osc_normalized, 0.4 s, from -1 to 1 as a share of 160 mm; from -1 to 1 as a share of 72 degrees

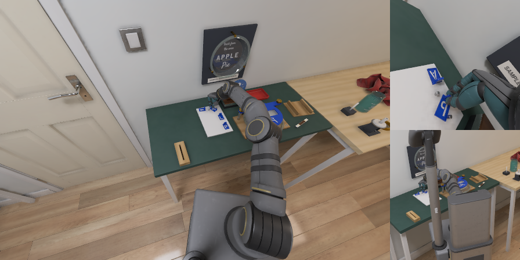R 680 157 828, 0 0 -100, 73 68 0, 2, tips 12 29 105, 20 42 106, 5 46 105. Base. Camera 13 169 1461, 59 8 -80, 13 -99 0

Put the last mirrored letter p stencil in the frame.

[0.001, -0.002, 0.059, 0.000, 0.000, 0.000, 1.00, 0.001, 0.037, -0.010, -0.001, -0.009, -0.001, 0.000, -0.017, -0.001, 0.000, 0.000, 0.000]
